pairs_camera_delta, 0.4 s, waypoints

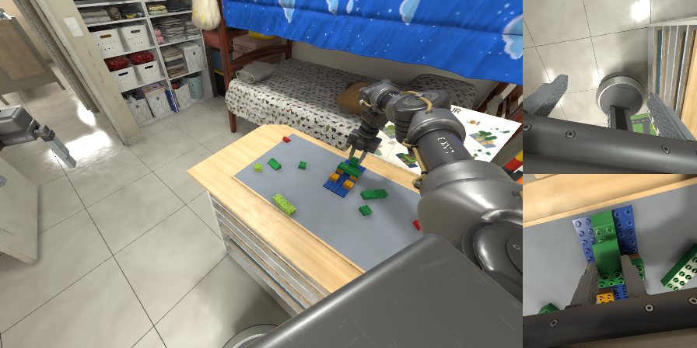R 402 -63 852, 0 70 72, 74 48 -47, 30. L -469 -8 414, 0 70 72, 90 -31 30, 110. Base. Head -26 46. Camera 651, 0 -70 -72

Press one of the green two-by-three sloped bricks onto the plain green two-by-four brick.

R: position x=+1 y=+6 z=+6 rotation rx=+0.0 ry=-0.1 rz=-0.2 grip=-12 | L: position x=+0 y=+0 z=+0 rotation rx=+0.1 ry=+0.0 rz=+0.0 | base forward=+0 left=+0 turn_left=+0.0
